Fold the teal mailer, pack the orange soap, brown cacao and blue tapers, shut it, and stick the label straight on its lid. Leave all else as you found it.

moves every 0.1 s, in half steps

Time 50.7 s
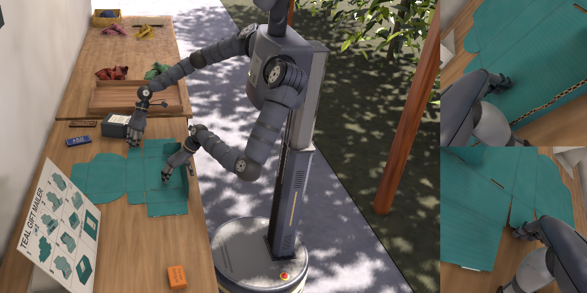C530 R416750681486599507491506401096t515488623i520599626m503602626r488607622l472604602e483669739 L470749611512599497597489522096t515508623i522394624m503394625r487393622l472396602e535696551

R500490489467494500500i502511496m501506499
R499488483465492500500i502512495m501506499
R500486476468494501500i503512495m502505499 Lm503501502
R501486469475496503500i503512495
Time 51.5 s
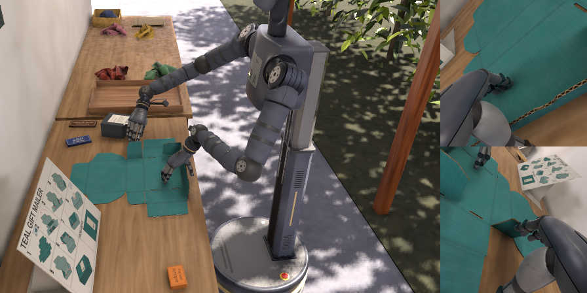C530 R418742671484595474497473404096t515488623i522609623m505609624r488607622l472604602e488675739 L470749610512599497597489522096t516508623i522394624m504393625r487393622l472396602e535696551

R504494465504502498500i499498501m499497501e490486502
R502498466504502498500 Lt499500500m502501503
R499500478504500498500i500499500
hold
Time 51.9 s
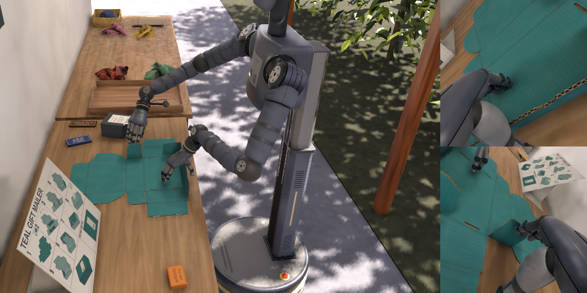C530 R419740665485596477496476403096t515488623i521606624m504607625r488607622l472604602e486673739 L470749610512599497597489522096t515509623i522394624m504393625r487393622l472396602e535696551

R495506498500500500500 Lt500499500
R495506498i500501500 Lm501501502
Ri500500501
Ri500501500
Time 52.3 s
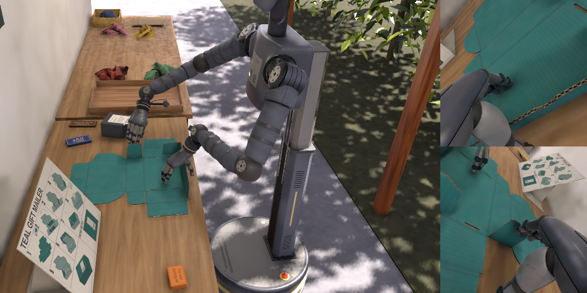C530 R419740665484596477496476403096t515488623i521605624m504607625r488607622l472604602e486673739 L470749610512599497597489522096t515508623i522394624m504394626r487393622l472396602e535696551

hold
hold
R497500484511498500500t500502501i500497501m500498500r500498500l500499501
R502496466519498498500t500510501i500489501m500490500r500490500l500493504
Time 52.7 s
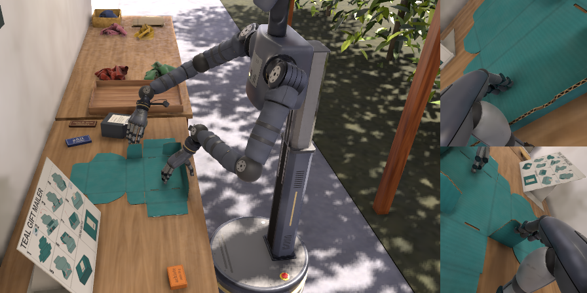C530 R419740665485596478496477403096t515488623i521605624m504607625r488607622l472604602e485672739 L470749610512599497597489522096t515508623i522394624m504394626r487393622l472396602e535696551

R504496450523500498500t500512501i500488501m500488500r500488500l500492504 Lt501500500
R507504442523502498500t500513501i500490500m500488500r500488500l500492504
R506514440521504497500i500490500m500488500r500488500l500492503
R506524445519504498500i500490500m500488500r500488500l500492503 Lm502500501
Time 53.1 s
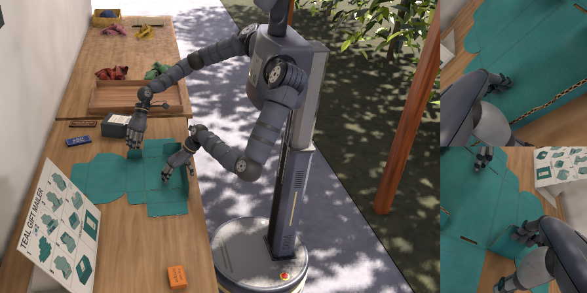C530 R421739653486599496495495400071t516504626i521588626m504591625r488590622l472594608e478668732 L470749610512599497597489522096t516508623i522394624m504394625r487393622l472396602e535696551

R503532453515502500500t499503498i500491499m500488500r500488500l500490502
R501536464511500500500t499508499i500489500m500488500r500488500l500486501e483500462
R499536474506500499500t500510500i500488500m500488500r500488500l500489500
R498532481504500498500t500511500i501488500m500488500r500488500l500490499
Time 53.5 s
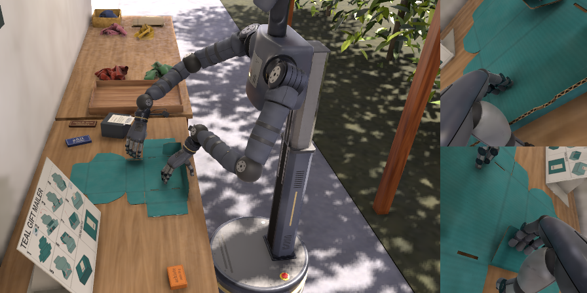C530 R422745646486599504494503400052t515509624i520576626m504577626r488576622l472579610e475669723 L470749610512599497597489522096t516508623i522394624m504393624r487393622l472396602e535696551

R498528486504498498500t500511500i501488500m500487500r500488500l500490500
R496520486t500511500i500495500m500494500r500495500l500488500 Lm502501503
R496512482500496500500t500511500i500496500m500495500r500495500l500495500
R497506475500494500500t500511500l500496500
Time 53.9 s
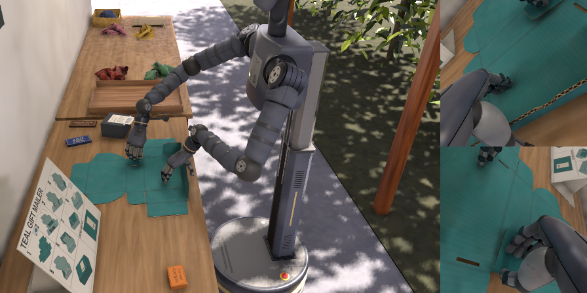C530 R423749642486599506496505400024t515524625i521562625m504564626r488564622l472566609e474670719 L470749610512599497597489522096t516508623i522394624m504393625r487393622l472396602e535696551

R498500461499490498500t500506498i500495499m500496499
R497494455496488495500t501514496i499492498m500495498
R497490460494486492500t502517494i499491497m500494498
R494486472496486491500t501512496i500495498m500497498
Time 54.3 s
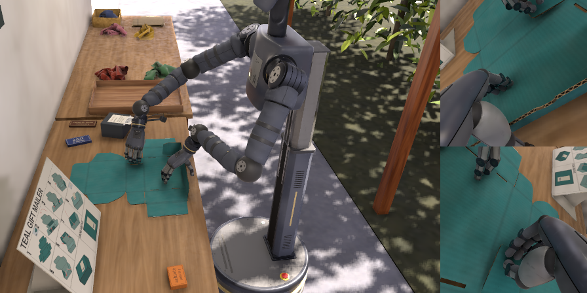C530 R423746634489599502505503400001t516540621i520553623m504558624r488562622l472564609e473671712 L470749610512599497597489522096t516508623i522394624m504393625r487393622l472396602e535696551

R492480488496490491500t500502499i501500500m500499500 Lt499500500
R490478507498494490500t499490504i501508503m500505502
R486482526500494489500
R483486540501492487500i500506502
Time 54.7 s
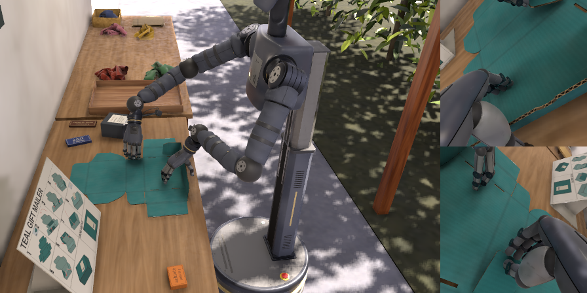C530 R423742634495600500511500401006t515537622i521558625m504559625r488562622l472564609e472669710 L470749610512599497597489522096t515508623i522394624m504393625r487393622l472396602e535696551

R483496545502494486500
R484506547503496488500 Lm501501502
R485516549506496489500m500492498
R485522549507496486500i500499499m501487496
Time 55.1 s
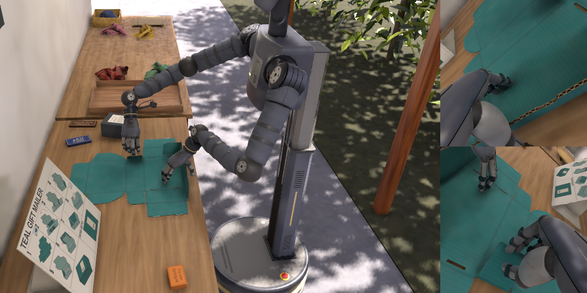C530 R421737641504600499517498401022t515532624i521562626m503577629r488562622l472564609e471668710 L470749610512599498597489522096t515508623i522394624m505393625r487393622l472396602e535696551

R489526538509496485500 Lm500502502
R493524523507498486500m501479494 Lm498505503
R496522520507500490500m501474492 Lt501500500m498507503
R496524521m501471491 Lm497507503
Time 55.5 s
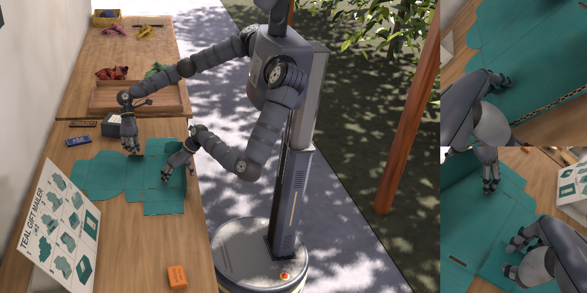C530 R420738644513599499519496402022t515532624i521562625m504576628r488562622l472564609e470667705 L470749611511599498597489521096t515508623i522394624m508390624r487393622l472396602e535696551

Rm501470490 Lm497508503
Rm500472489 Lm496509503
Rm500474489 Lm495511504
Rm501474489 Lm495512504
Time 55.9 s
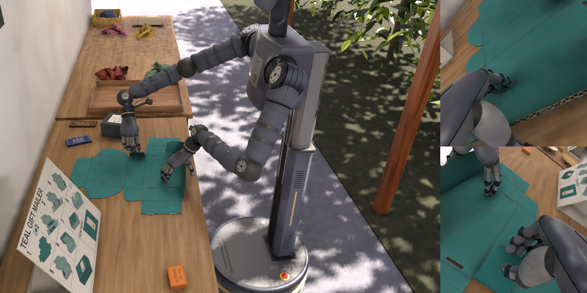C530 R421737644513599499520496402016t515532624i521562625m503565625r488562622l472564609e470667705 L470749611511599498597489521096t516509623i522394624m509388624r487393622l472396602e535696551

Rm502476490 Lm494514504
Rm502479491 Lt500502501m494515504
Rm502484494 Lt499503501m493517504
Rm501495501 Lt499502500m493518504
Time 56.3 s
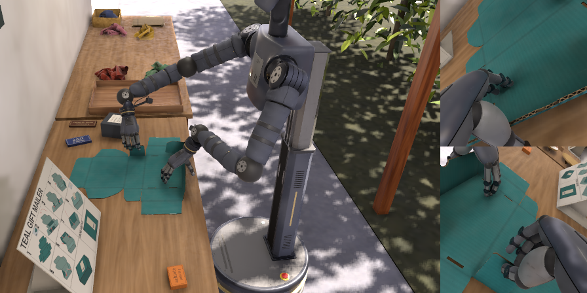C530 R421736645512599500520497402007t516530624i521562625m505542612r488562622l472564609e470666705 L470749611511599499597489520096t515511623i522394624m507388624r487393622l472396602e535696551

R492530512m500502506 Lt500501500m493519504
R496520500499500498500t499503500m501508511 Lm493520503
R497512493495498498500m501506510 Lm493521503
R500506489t499504499m499509510e498494501 Lm494521503
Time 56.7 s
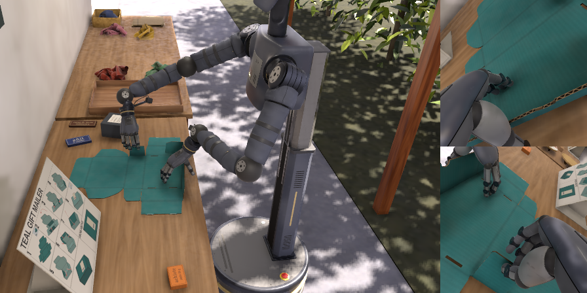C530 R420736645512599499521496402005t515532625i521562625m505543616r488562622l472564609e470666706 L469749612512599499597489520096t515513623i522394624m504391624r487393622l472396602e535696551

R500502491t500501500m499509508 Lm495520503
Rm498514507
R502500499502502499500t500499500m499513504 Lt501499500
R503508512502506499500m500509501 Lm497517504
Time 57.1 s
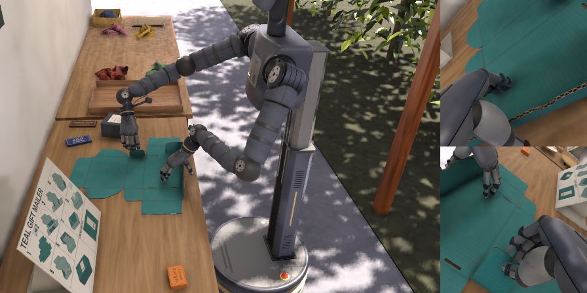C530 R421735644513599499520496402012t515533624i521562625m503557626r488562622l472564609e469665707 L469749611512599498597489520096t515512623i522394624m502394624r487393622l472396602e535696551

R503516525504510498500
R502518530504512498500 Lm498516504
R503518525504510498500
R502518519504508498500 Lt500499500m499514503
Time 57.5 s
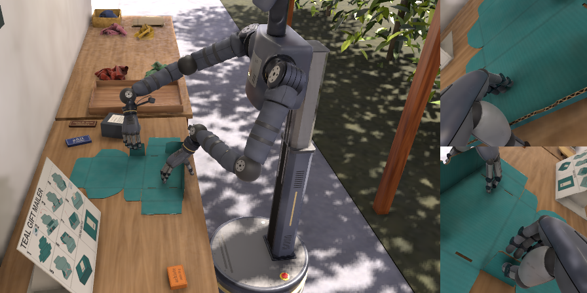C530 R422738650514599500513499401014t515532624i521562625m504561625r488562622l472564609e471667713 L469749611512599498597489520096t516512623i522394624m502396626r487393622l472396602e535696551

R501516513
R499512507 Lt500498500m499513503
R497508503 Lm500512503
Lt500498500
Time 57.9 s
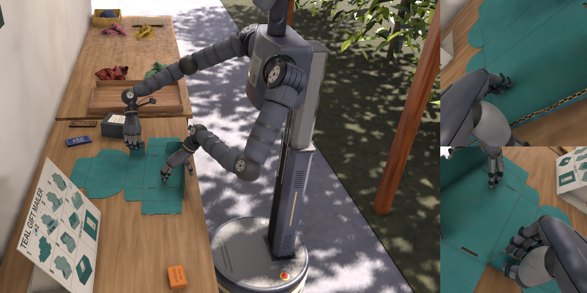C530 R422740652514599501511499401014t515532624i521562625m504561625r488562622l472564609e472668715 L469749611512599498597489521096t516510623i522394624m502396626r487393622l472396602e535696551

Lt500497501
Lm500511503
hold
Lm499510503
Lm499510503
hold
R499504498500502500500 Lm499509503
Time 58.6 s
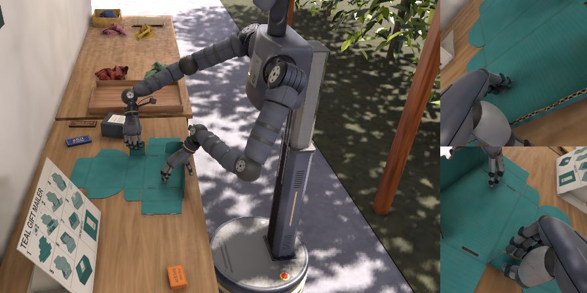C530 R423740652514599501511500401014t515532624i521562625m504561625r488562622l472564609e472668715 L469749611512599498597489521096t516507624i522394624m504395626r487393622l472396602e535696551

hold
R497504499
Lm500508502
Lt499501499
